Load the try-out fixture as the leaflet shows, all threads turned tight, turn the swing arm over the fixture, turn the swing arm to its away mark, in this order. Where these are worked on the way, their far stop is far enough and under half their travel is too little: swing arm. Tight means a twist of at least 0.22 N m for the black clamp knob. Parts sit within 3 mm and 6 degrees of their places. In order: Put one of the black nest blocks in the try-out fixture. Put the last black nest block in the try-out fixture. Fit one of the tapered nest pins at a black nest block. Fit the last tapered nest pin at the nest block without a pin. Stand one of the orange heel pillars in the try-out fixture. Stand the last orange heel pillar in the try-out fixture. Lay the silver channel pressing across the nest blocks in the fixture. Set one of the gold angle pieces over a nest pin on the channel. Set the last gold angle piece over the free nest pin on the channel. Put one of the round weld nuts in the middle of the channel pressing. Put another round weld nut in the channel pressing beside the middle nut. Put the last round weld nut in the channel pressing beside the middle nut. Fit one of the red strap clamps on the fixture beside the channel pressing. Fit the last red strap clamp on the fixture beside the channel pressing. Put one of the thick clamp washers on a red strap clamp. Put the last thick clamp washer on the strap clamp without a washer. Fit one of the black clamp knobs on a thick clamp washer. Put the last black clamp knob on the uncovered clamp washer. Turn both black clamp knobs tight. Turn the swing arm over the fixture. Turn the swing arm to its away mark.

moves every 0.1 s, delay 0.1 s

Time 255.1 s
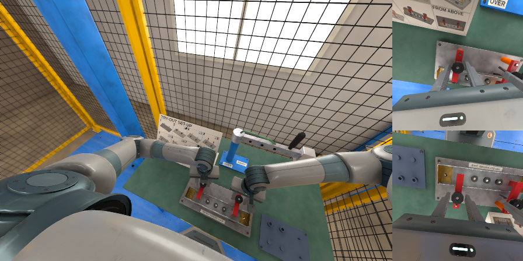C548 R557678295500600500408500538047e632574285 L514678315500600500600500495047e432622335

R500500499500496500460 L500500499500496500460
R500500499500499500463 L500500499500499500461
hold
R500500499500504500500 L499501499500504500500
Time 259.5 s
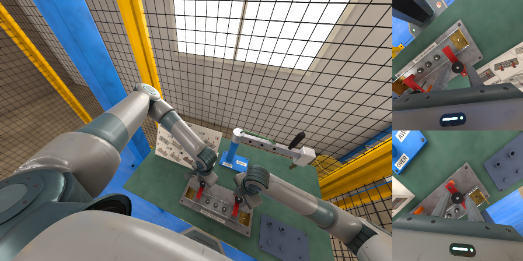C548 R557678295500600500549500413047e630621253 L514678315500600499424500565047e451577360

R500501499499424500500 L499501499501424500500
R501501499499424500500 L499501499501423500500
R500501499499423500500 L500501499501423500500e483528490
R500500499500423500500 L499501499500423500500
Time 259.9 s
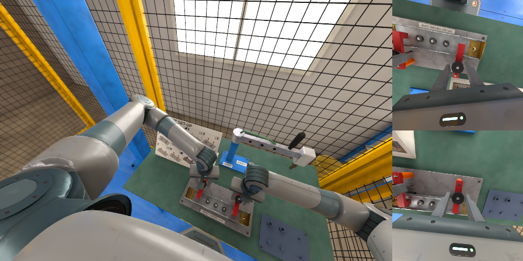C548 R557679295500600500597500478047e634611260 L514678314500600500401500488047e444588357

R500500499500423500500e508465523 L500501499500423500500
R500500499500423500500 L499501500500423500500
R500500499500423500500 L499501500501423500500
R500500498499423500500 L499501499501423500500
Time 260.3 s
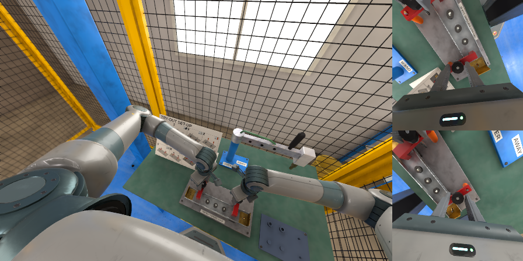C548 R557679295500600500582500558047e636601267 L514678315500600500443500418047e439597352

R500501499499423500500e501465524 L500501499500423500500
R500501499500423500500 L500501499500423500500
R500501499500424500500 L499501499500423500500e491528482
R500500499500424500500 L499501499500423500500
